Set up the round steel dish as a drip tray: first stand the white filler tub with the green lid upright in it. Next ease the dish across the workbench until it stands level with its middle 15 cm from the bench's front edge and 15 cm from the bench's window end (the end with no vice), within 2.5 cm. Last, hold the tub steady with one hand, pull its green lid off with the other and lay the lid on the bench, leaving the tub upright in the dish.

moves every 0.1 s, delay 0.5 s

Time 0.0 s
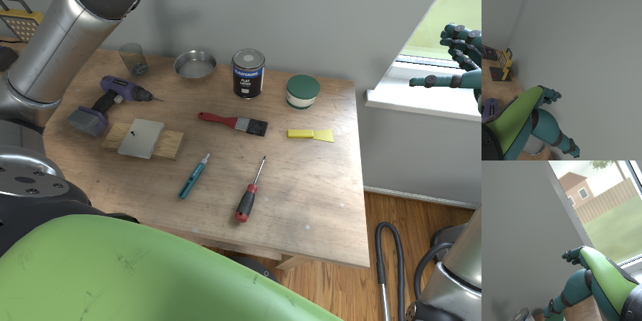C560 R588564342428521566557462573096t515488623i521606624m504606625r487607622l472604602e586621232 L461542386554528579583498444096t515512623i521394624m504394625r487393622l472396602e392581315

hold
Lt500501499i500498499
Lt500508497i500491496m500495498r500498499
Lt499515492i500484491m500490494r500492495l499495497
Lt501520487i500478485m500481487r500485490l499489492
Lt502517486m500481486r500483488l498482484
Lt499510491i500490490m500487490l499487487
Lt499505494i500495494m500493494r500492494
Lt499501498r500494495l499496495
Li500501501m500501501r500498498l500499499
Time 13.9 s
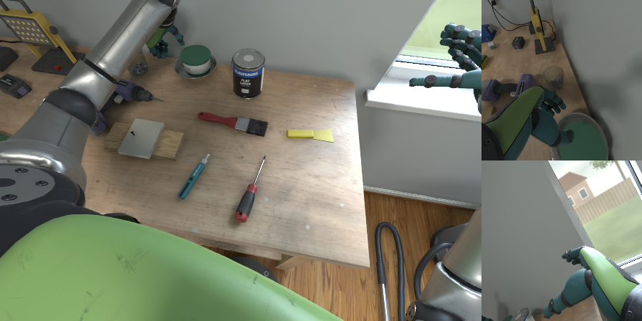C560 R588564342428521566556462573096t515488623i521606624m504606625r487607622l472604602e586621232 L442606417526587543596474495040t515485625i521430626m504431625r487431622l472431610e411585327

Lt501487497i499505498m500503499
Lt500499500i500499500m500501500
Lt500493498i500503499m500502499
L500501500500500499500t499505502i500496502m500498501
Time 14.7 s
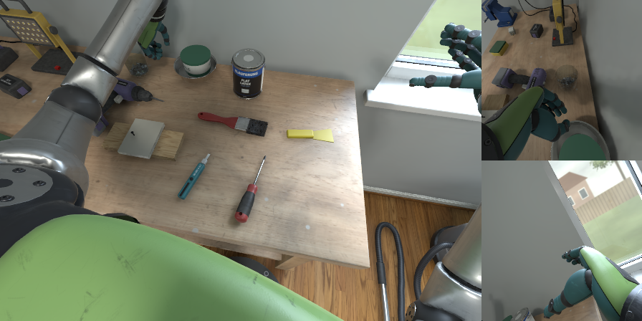C560 R588564342428521566556462573096t515488623i521606624m504606625r487607622l472604602e586621232 L437605415524587542593466517012t516466623i521439624m504437625r487435622l472432610e413585328

L504528502502500488500e495513488
L505529501501500492500e498511491
L506527501e502510494
L506524501
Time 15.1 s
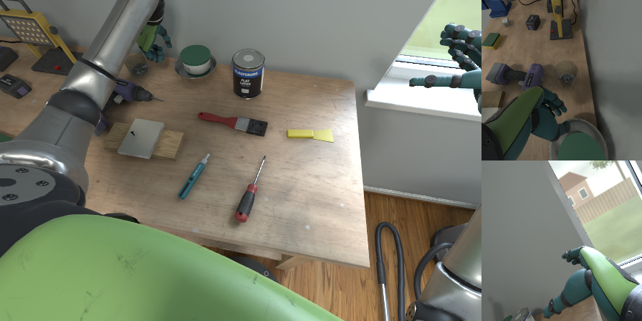C560 R588564342428521566556462573096t515488623i521606624m504606625r487607622l472604602e587621232 L437609416532584544589458516019t515470624i521436625m504436626r487435622l472432610e412587326

L504518500
L502513500
L501507500
hold
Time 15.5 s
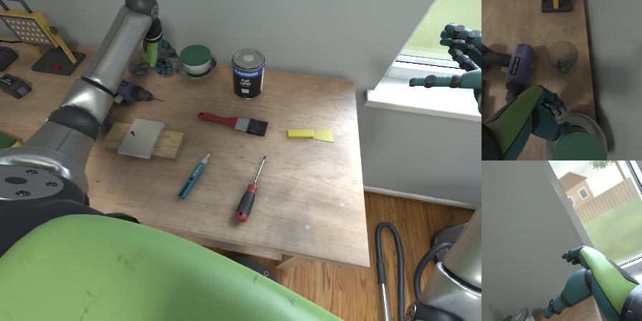C560 R588564342428521566556462573096t515488623i521606624m504606625r487607622l472604602e587621232 L439619416546576546581443514019t515470624i521436625m504436626r487435622l472432610e410593321

hold
L498487500
L496474499
L495468499
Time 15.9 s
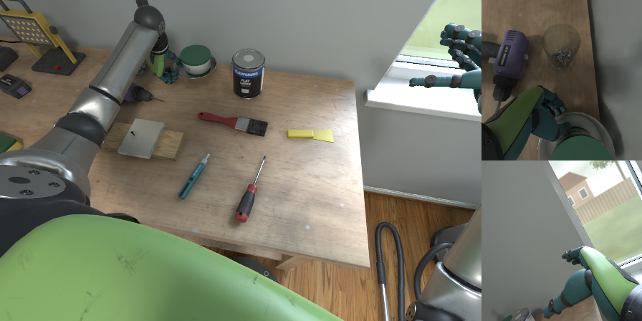C560 R588564342428521566556462573096t515488623i521606624m504606625r487607622l472604602e586621232 L442629417547575546580441514019t515470624i521436625m504436626r487435622l472432610e412596320

L496467498500500501500
L496467495499500505500
L496469492499500508500
L497476488498500512500e496487506
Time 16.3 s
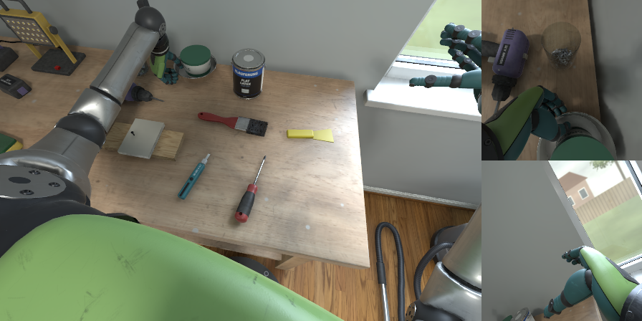C560 R588564342428521566556462573096t515488623i521606624m504606625r487607622l472604602e586621232 L441627417547575546580441514019t515470624i521436625m504436626r488435622l472432610e412596320

L498484486497500514500e497489505
L499491487497500513500e499493504
L500495490498500511500
L500498494499500507500
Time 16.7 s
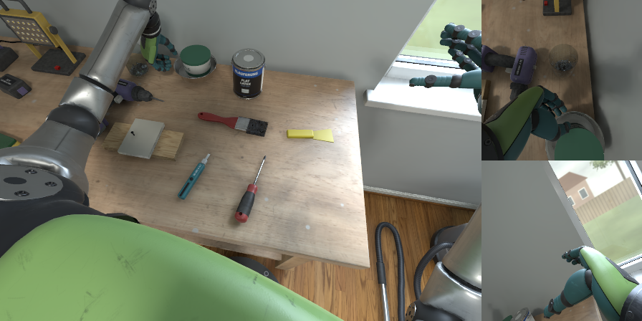C560 R588564342428521566556462573096t515488623i521606624m504606625r487607622l472604602e587621232 L439613415545577546581444515020t515470624i521436625m504435626r488435622l472432610e410591322

hold
L500500500
hold
L500500502
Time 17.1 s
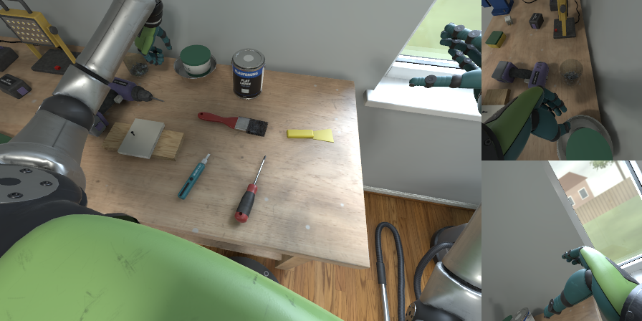C560 R587564342428521566556462573096t515488623i521606624m504606625r487607622l472604602e586621232 L438606410529585543590461516020t515470624i521436625m504435626r488435622l472432610e409587324

L499500507500498500500
L499500513500496500500
L499500515500495500500
L499500513500496500500
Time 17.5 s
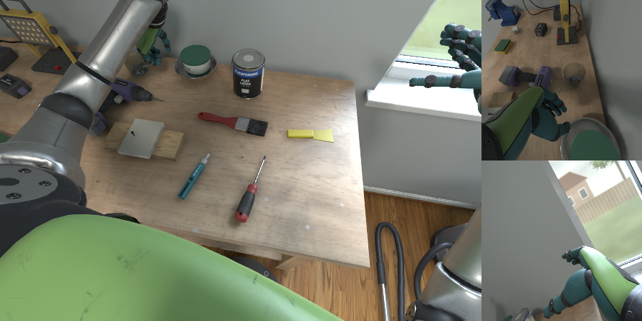C560 R588564342428521566556462573096t515488623i521606624m504606625r487607622l472604602e586621232 L438605408524587543593467517020t515470624i521436625m504435626r488435622l472432610e409587325

L500500507
L500500502500499500500
hold
hold
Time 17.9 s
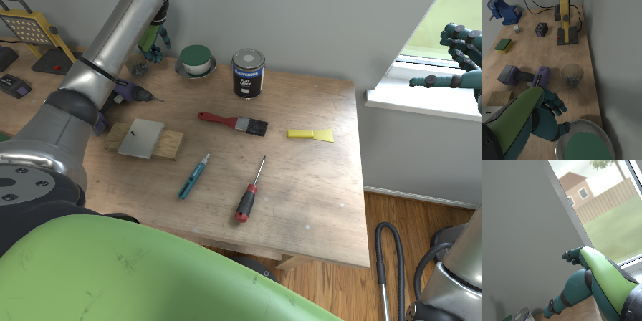C560 R588564342428521566556462573096t515488623i521606624m504606625r487607622l472604602e586621232 L437605411523587543592466519020t515470624i521436625m504435626r488435622l472432610e412586327

L501509501502500494500
L502518501504500487500
L503523500504500484500
L504525501504500485500
L505529501503500489500
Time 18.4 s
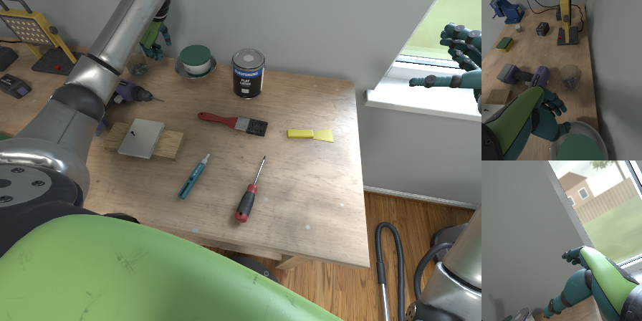C560 R588564342428521566556462573096t515488623i521606624m504606625r487607622l472604602e586621232 L437605415521587544591466523020t515470624i521436625m504435626r488435622l472432610e415585329

L505530501501500493500e497512490
L505527501501500496500
L504523501
L504518501500500500500
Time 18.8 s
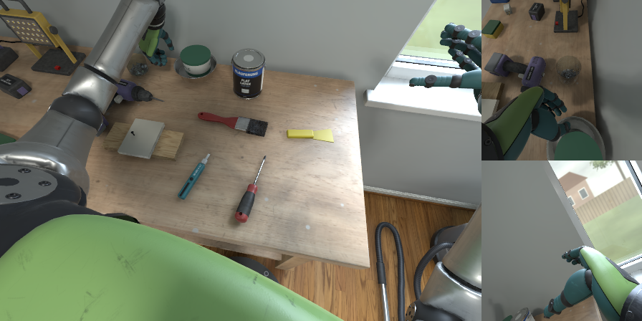C560 R588564342428521566556462573096t515488623i521606624m504606625r487607622l472604602e587621232 L438611415534581547585452521020t515470624i521436625m504435626r488435622l472432610e412590325

L503513500
L501507500
hold
hold
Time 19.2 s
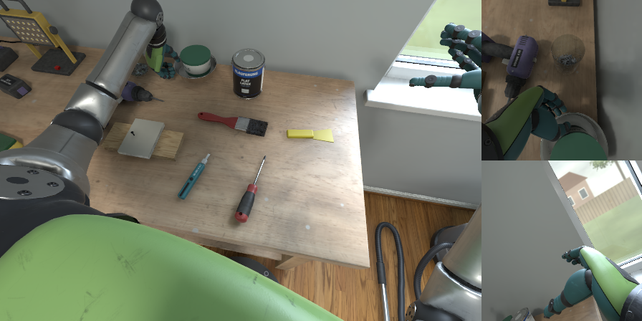C560 R588564342428521566556462573096t515488623i521606624m504606625r487607622l472604602e586621232 L441623416544575550578441520020t515470624i521436625m504435626r488435622l472432610e411595320

hold
L498487500
L496474499
L495467498
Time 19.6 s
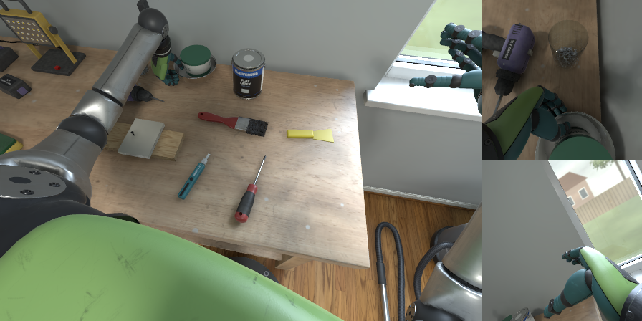C560 R588564342428521566556462573096t515488623i521606624m504606625r487607622l472604602e586621232 L442629416544575550578441520020t515470624i521436625m504435626r488435621l472432610e413597319

L496467498499500501500
L496467495499500505500m500501499
L496470491498500508500
L497477487497500512500e496487507
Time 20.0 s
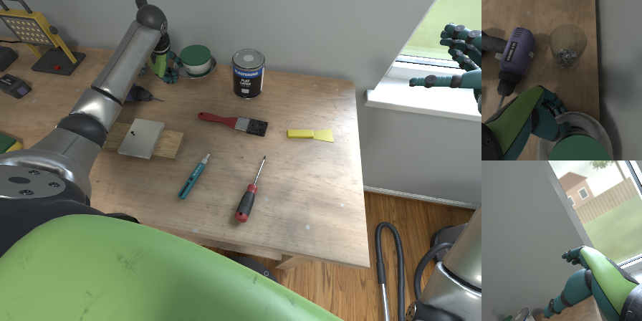C560 R588564342428521566556462573096t515488623i521606624m504606625r487607622l472604602e586621232 L442625416544575550578441520020t515470624i521436625m504435626r488435622l472432610e412597320

L499485486496500514500
L499491487496500513500
L500495490497500511500
L500497494
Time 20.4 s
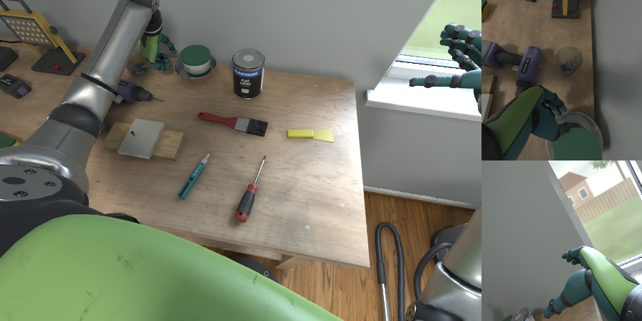C560 R588564342428521566556462573096t515488623i521606624m504606625r487607622l472604602e586621232 L440613415541577549580444520020t515470624i521436625m504435626r488435622l472432610e411592322

hold
L500501500500500500500
hold
L500502501500500499500
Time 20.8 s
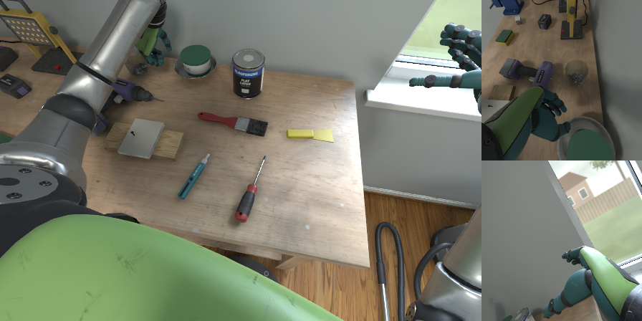C560 R587564342428521566556462573096t515488623i521606624m504606625r487607622l472604602e586621232 L438605408524586545590463523020t515470625i521436625m504436625r488435622l472432610e410588325

L500508507501500494500
L500517512503500488500
L501523515504500485500
L501525515504500485500
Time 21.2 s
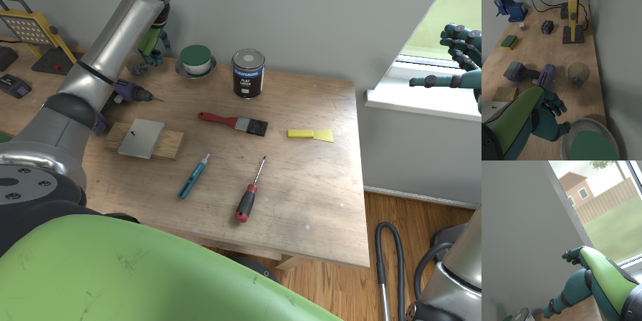C560 R588564342428521566556462573096t515488623i521606624m504606625r487607622l472604602e586621232 L438605407521587544591466523020t515470625i521436625m504436625r488435622l472432610e410587325

L503528512503500489500e499510492
L504529508502500493500
L505527504
L505524502501500499500
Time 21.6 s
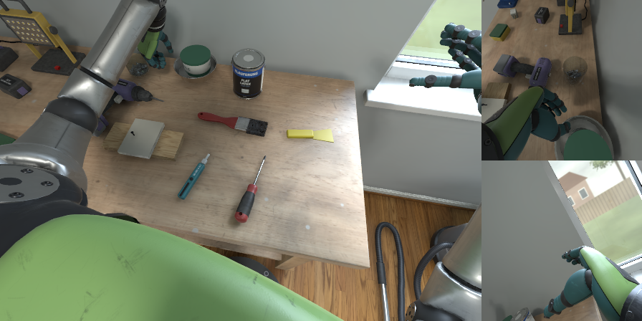C560 R588564342428521566556462573096t515488623i521606624m504606625r487607622l472604602e586621232 L438609410529584546588457522020t515470625i521436625m504436625r488435622l472432610e410589324

L504518501
L503513500
L501507500
L500502500
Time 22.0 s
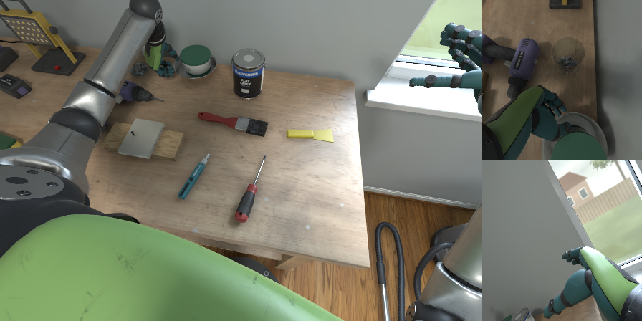C560 R588564342428521566556462573096t515488623i521606624m504606625r487607622l472604602e586621232 L440622416543575549579442520020t515470625i521436625m504436625r488435622l472432610e411594321

hold
hold
Lt500494500i500505500m500504500r500505500l500506500
L500501500
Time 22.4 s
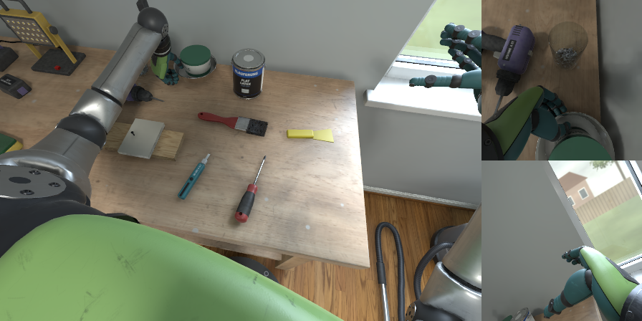C560 R588564342428521566556462573096t515488623i521606624m504606625r487607622l472604602e586621232 L442629416544575550578441520020t515470625i521436625m504436625r488435622l472432610e412597319

Li500505500m500504500r500505500l500506500
Lt500495500i500505500m500504500r500505500l500506500
Lt500495500i500505500m500504500r500505500l500506500
Lt500495500i500506500m500499500r500505500l500506500
Lt500495500i500506500m500499500r500505500l501505500
Lt501492497i500505498m500503499r500503499
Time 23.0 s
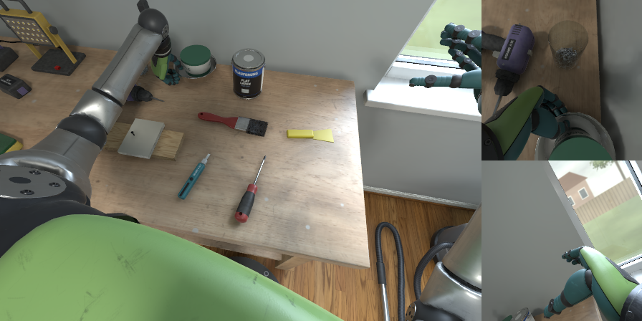C560 R588564342428521566556462573096t515488623i521606624m504606625r487607622l472604602e586621232 L442629416543575550579441520013t515467625i521439626m504439625r487439622l472437610e412597319

Lt503476488i499513493m500509497r501504498
Lt506462476i498521488m501513494r501507497
Lt507459473i498523487m501512494
L500498500t507460474i498523488m501512494
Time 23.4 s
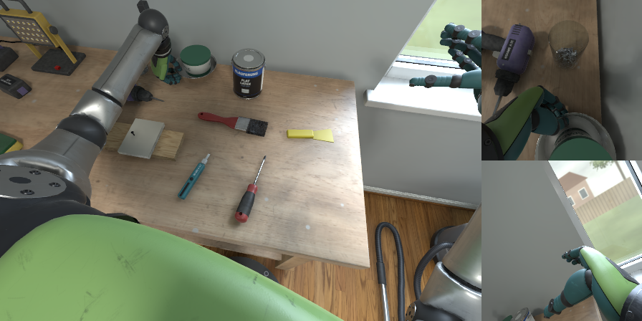C560 R588564342428521566556462573096t515488623i521606624m504606625r487607622l472604602e587621232 L442630416543575550579441520003t515461625i521445626m504440625r487445622l472445610e412597319

L499492500500500498500r501507497
L499485500501500496500
L499480500501499495500
L500480500501500495500
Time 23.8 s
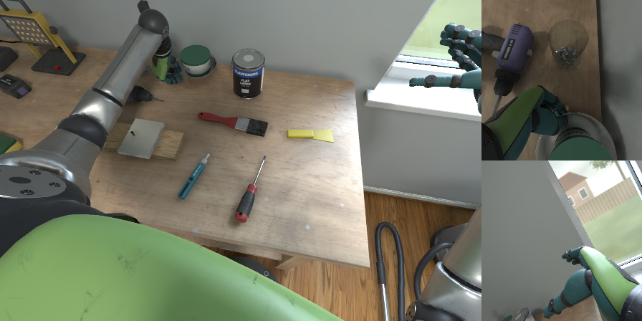C560 R588564342428521566556462573096t515488623i521606624m504606625r487607622l472604602e586621232 L442630416543575550579442520000t515458623i521447625m504442625r487446622l473447610e412597319

L499486500
L499493500501500498500
hold
hold
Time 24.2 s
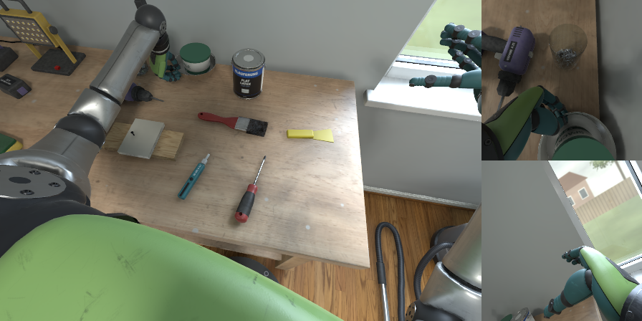C560 R588564342428521566556462573096t515488623i521606624m504606625r487607622l472604602e587621232 L442626416545574550577440520000t514458623i521446625m505443624r487447622l473447610e412597319

L500499499
Rt500497499i500504498m500502499 L500499499501500498500
Rt499489495i500513494m500508496r500505498l500502499
Rt499482489i500518489m500513491r500509495l499507495
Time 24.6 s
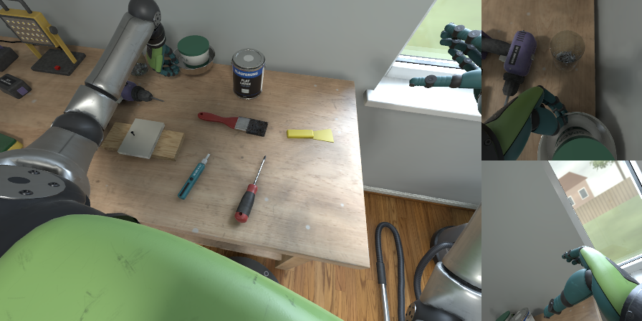C560 R588564342428521566556462573096t515488623i521606624m504606625r487607622l472604602e587621232 L442622416547572551576437519000t514458623i521446625m505443624r487447622l473447610e411595320

Rt502480485i500521484m500519486r500518488l498515488
Rt501486488m500513490r500519486l498516485
Rt500493493i500507492m500511492
Ri500503496r500507493 L500498500500500498500
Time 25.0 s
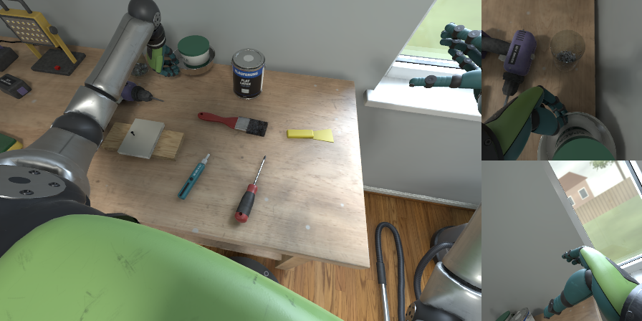C560 R588564342428521566556462573096t515487623i521606624m504607625r487607622l472604602e586621232 L442622416548572551575437519000t514458623i521446625m505443624r487447622l473447610e411596319

Rm500503497l500504496
R499501499t500501501i500499501m500499500r500499500l499504496 L500498498
R497504494500502501500t500503502i500497502m500498501 L502497490500503499500
R493508489499503503500t500501501i500499501m500499501 L504496480500507499500t508461475i498524487r501507497e485501489
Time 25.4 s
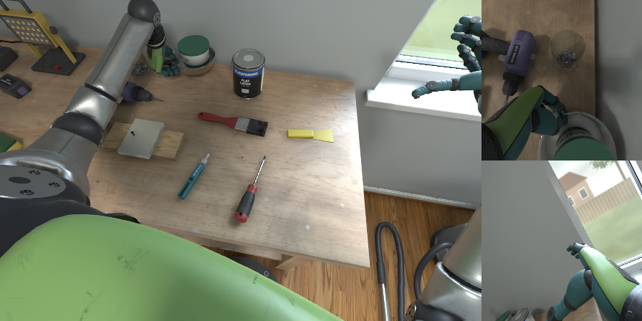C560 R588564342428521566556462573096t516465608i521627609m504626612r487626609l470619591e587621232 L442622416548572551575437519000t514458623i521446625m505443624r487447622l473447610e411596319

R490512484499504504500 L505494470501510499500e478502483
R489515482499505504500l500501499e486513474 L506492464501512499500e476503479
R487516479499505504500e488512467 L508491459500514498500e476502477
R486517478499506504500e483512467 L510491456500515498500e476501476
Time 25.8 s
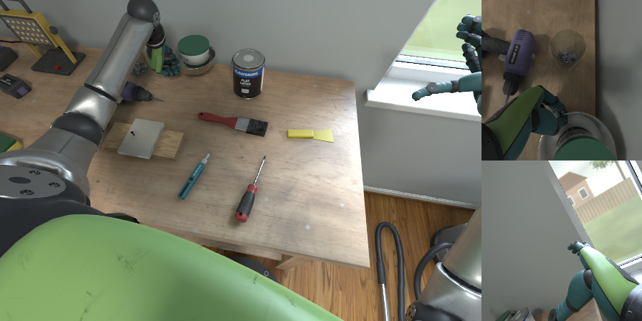C560 R587565341428521567557462573096t515465607i521629608m504629609r487630605l470623586e586621232 L442622415548572550575436519000t514458623i521446625m505443624r487447621l473447610e411596319

R486518478499506505500e483510466 L510491455500515498500e477499476
R486518478499505505500e480509467 L510492456500515499500
R486518478499506505500e476508468 L514492457500516499500r502507497
R486517478499506505500e479505466 L517493459500517498500
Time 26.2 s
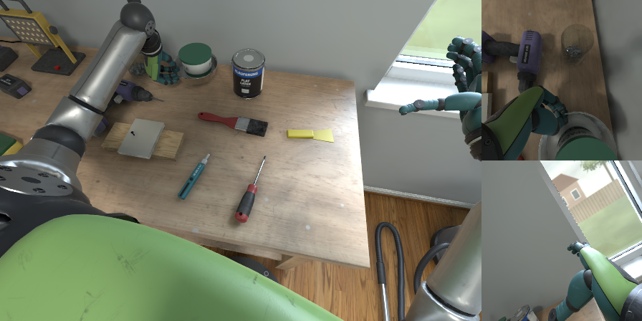C560 R583570335432518571564466569096t515465608i521628609m504629610r487629606l470623586e580626224 L445619402555572543577437507000t515458623i522446625m505443624r487447621l473447610e403597313

R486517478499506505500e484502463 L520494461500517498500
R486518478499505505500e485499462 L524495463500517499500
R486518478499505505500e482498463 L527496467499517499500
R486518479498506505500e480496464 L529497470499517499500
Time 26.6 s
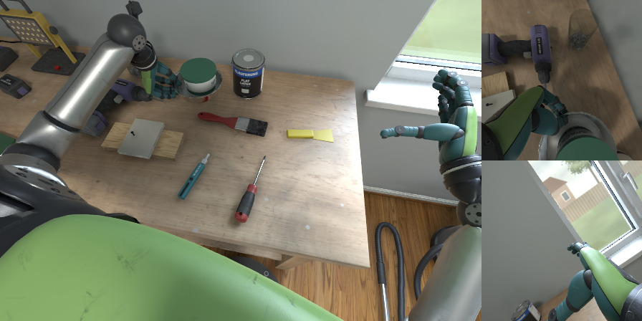C560 R577578325438514577572472564096t515465608i521628609m504629610r487629606l470624585e572631210 L450616382563572529577437489000t515458623i522446625m505443624r487447621l473447610e393597302

R486518479498506505500e478494465 L532498472500517498500
R485517478499506505500e471493467 L534498474500517498500
R486517478499506505500e462491469 L535498475499517498500
R486518478499505505500e458489471 L535498476499517499500e509495518
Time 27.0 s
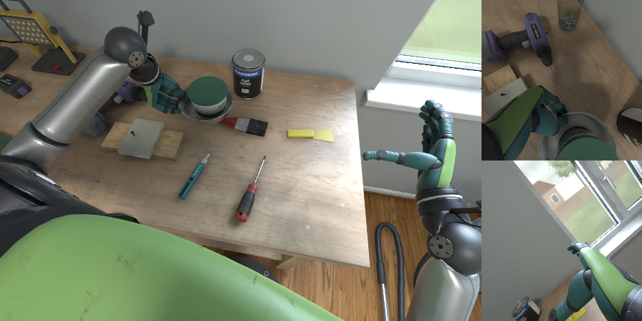C560 R572585316444511582580479557096t515465608i521628609m504629610r487629606l470624585e564632194 L460614365568572513572437470000t515458623i522446625m505443624r488447621l473447610e388597296

R486518478499505505500e458485471 L536499475499517499500e511495520
R486518478499506505500e460482472 L535499475499517499500
R487516480499506504500 L535499476499516498500
R487516481499505504500 L536498476499516499500e525505519
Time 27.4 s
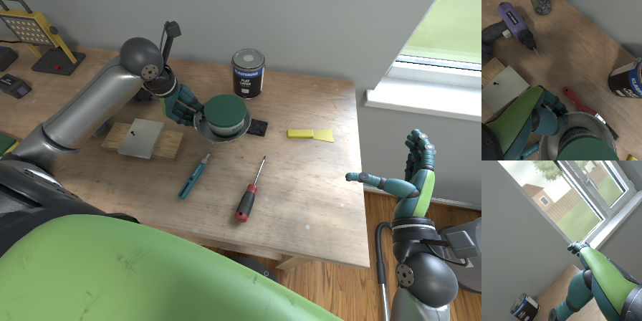C560 R566593306452509587586486549096t515465608i521628609m504629610r487629606l470624585e553630179 L474614352570572495562437453000t515458623i522446625m505443624r488447621l473447610e391598298

R489515482499505504500 L536498476499517499500e524500522
R490514483499504504500 L536499475499517499500e528504519
R490513484499504504500 L537499475499517498500e530503519
R491511486499504503500 L537499477499517499500e531499520
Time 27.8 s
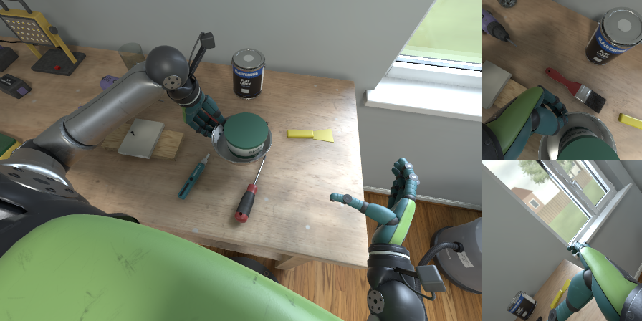C560 R560600297459507591591494541096t515465608i521628609m504629610r487629606l470624585e534623166 L490614341566572478548437439000t515458623i522446625m505443624r488447621l473447610e397598305

R491510488499503503500 L538501478499517499500e537503518
R493509489500502503500 L540503481499516499500e541508512
R494508490500502502500 L541506486499515499500e542508509
R495507492499502502500 L540509492499513499500e540506507
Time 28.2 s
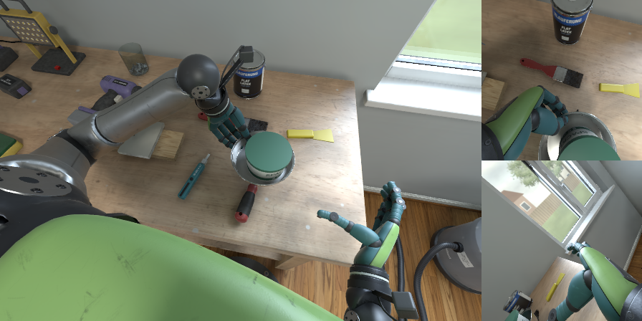C560 R555607289465506594594500535096t515465608i521628609m504629610r487629606l470624585e521614157 L505614329558572462531437429000t515458623i522446625m505443624r488447621l473447610e408601313

R497504496 L535512500499509499500
L530514506499506499500
L524514508499505499500
L520513507500503499500
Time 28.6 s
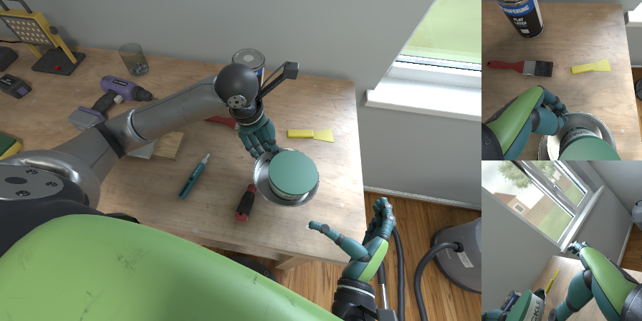C560 R552611284470505595595504530096t515465608i521628609m504629610r487629606l470624585e514607152 L522616320547572449513437423000t515458623i522446625m505443624r488448621l473447610e424602320

L513514504502502500500
L506514502503501500500t508461475m500511495r501507496
L502512501502500500500
L500508501501500499500
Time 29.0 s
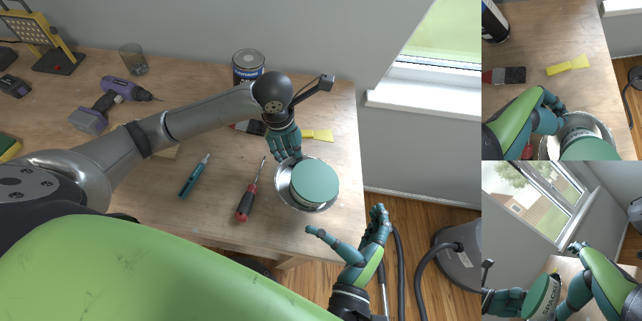C560 R551612282471506596596506529096t515465608i521628609m504629610r487629606l470624585e512604151 L537622320540572443502437422000t515458623i522446625m505443624r488448621l473447610e438605322

L499503500r500505497
L499500500499499500500r500503498
hold
L500499500
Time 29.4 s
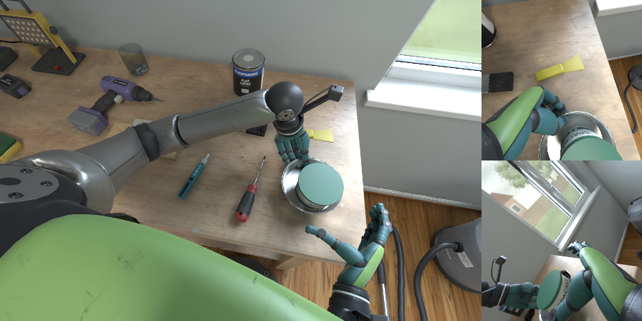C560 R551612282471506596596506529096t515465608i521628609m504629610r487629606l470624585e512604151 L541627321538574445499440420000t515458623i522446625m505443624r488448621l473447610e442606322

L500500499499500501500t506469483i498519491m500508497r500502499
Lt502489496i499507497m500503499r500501500
Lt500501500i500499500m500499500r500499500l500499500
Lt500501500i501499500m500499500l500498500
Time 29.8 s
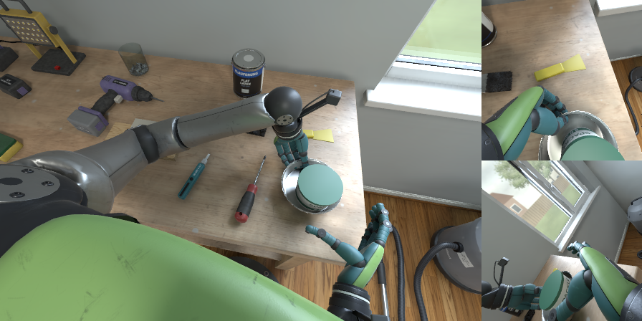C560 R551612282471506595596506529096t515465608i521628609m504629610r487629606l470624585e512604151 L541630322538575446500442419000t516458623i522446625m504444624r488449619l473447610e441607321

Lt500501500i500498500m500498500r500497500l500497500
Lt500501500i500498500m500498500r500497500l500497500
Lt500507500i500494500m500494500r500492501l500494500
Lt500510500i500492500m500492500r500490501l500489500
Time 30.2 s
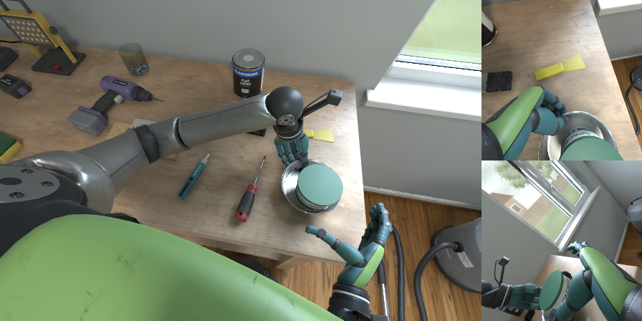C560 R551612282471506595596506529096t515465608i521628609m504629610r487629606l470624585e512604151 L542630321538575446500442419000t515459624i521446625m504443624r488449619l473447610e442607321

Li500494500m500495500r500491502l500491500
Lm500499500l500494500
Lm500500501
hold
L500499501m500500501r499499500
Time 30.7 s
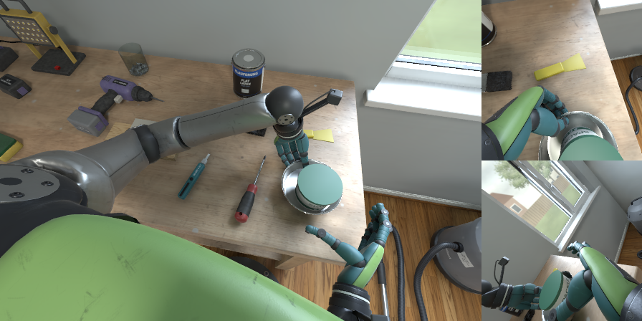C560 R551612282471506595596506529096t515465608i521628609m504629610r487629606l470624585e512604151 L542630321538575446500441419006t515462624i521442625m504439624r488445620l473443610e442607321

L500493502r499498500
L500485503r500499500
L500478504
L500475506
L500474506
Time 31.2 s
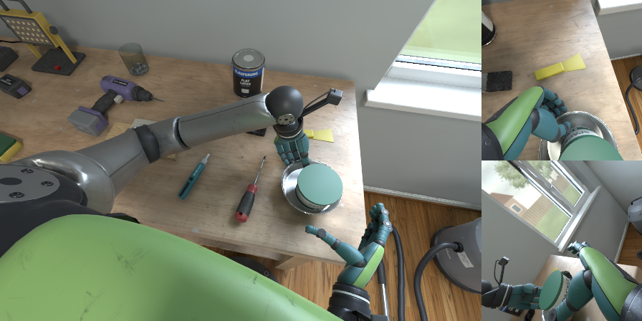C560 R551612282471506595596506529096t515465608i521628609m504629610r487629606l470624585e512604151 L542630321538575446500441419020t515471624i521436625m504435625r488436621l473434610e442607321

L500476505
L500486503
L500495501
hold
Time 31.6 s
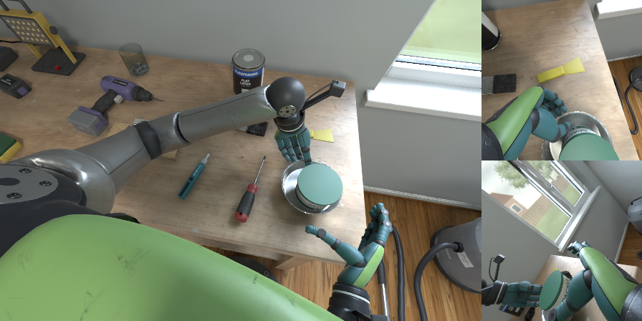C560 R551612282471506595596506529096t515465608i521628609m504629610r487629606l470624585e512604151 L541624323538575446500441419020t515471624i521436625m504435626r488435621l473434610e443605323

hold
hold
hold
hold
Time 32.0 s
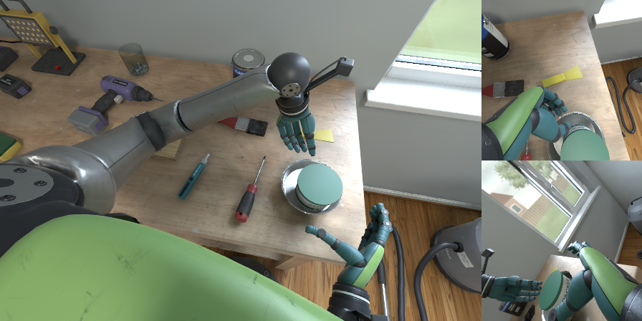C560 R551612282471506595596506529096t515465608i521628609m504629610r487629606l470624585e512604151 L541615325538575446500441419020t515471624i521436625m504435625r488435621l473434610e446601326

hold
Re503501499
hold
Re504501498
hold
Re504501499
Re504501498
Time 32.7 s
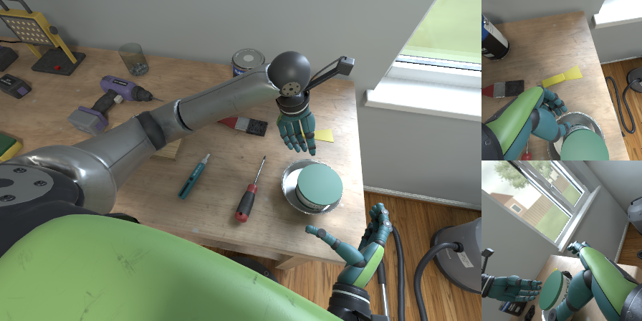C560 R551612282471506596596506529096t515465608i521628609m504629610r487629606l470624585e512604151 L541614325538575445500441419020t515471624i521436625m504435625r488435621l473434610e446601326

Re504501498
Re505501498
Re506502498
Re508502498
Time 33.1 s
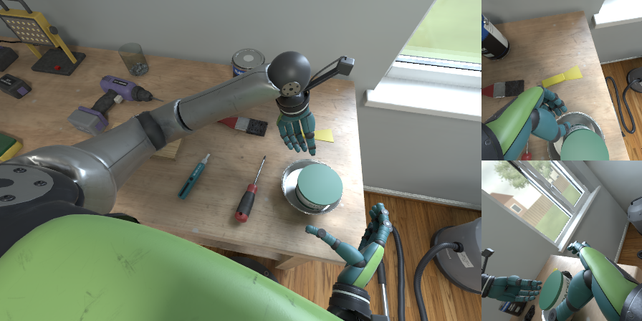C560 R551612282471506595596506529096t515465608i521628609m504629610r487629606l470624585e513604150 L541614325538575445500441419020t515471624i521436625m504435625r488435621l473434610e446601326

Re511503497 Lt500501500i500499500m500499500r500499500l500498500
R500501507e520511501 L501498497502500501500t500507500i500493500m500494500r500493500l500493500e503495504
R499503518e528522511 L503495493505499503500t500512500i499488500m500488500r500488500l500489500e507490508
R498507525498501499500e534527517 L504492489508498505500t500516500i499484500m500484500r500484500l500485499e511485511
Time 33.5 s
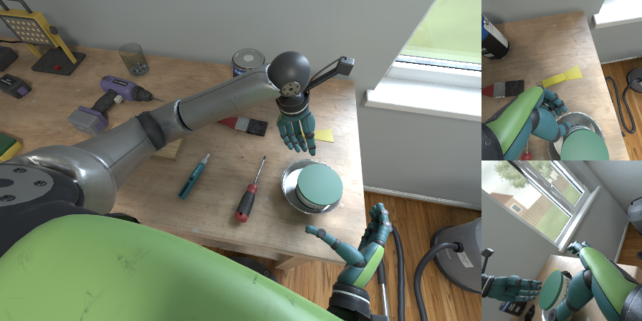C560 R551612282471506595596506529096t515465608i521628609m504629610r487629606l470624585e515605149 L541614325538575445500441419020t515471624i521436625m504435625r488435621l473434610e446601326

R496512525494500498500e538527520 L504490486510498506500t500518500i500483500m500483500r500483500l500483499e515481514
R496514520492499498500e534521518 L504489485511498507500t500518500i500482500m500482500r500483500l500485498e519477514
R497515514491499498500e526515514 L504489484511498507500t500518500i500482500m500482500r500482500l500487497e523475514
R498513510492500497500e521511511 L505488483511498507500t500518499i500485500m500482499r500482500l500488495e526473512
